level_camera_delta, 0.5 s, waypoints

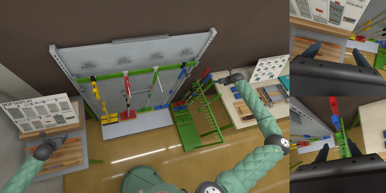R 769 1069 667, -11 90 41, 97 1 24, 60. L -497 1064 148, -12 86 49, 97 0 24, 102. Base. Camera 1355, 8 91 41, 100 -9 0

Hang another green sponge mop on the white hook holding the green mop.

R504520511501500499500 L500500500500500500500 B500500500
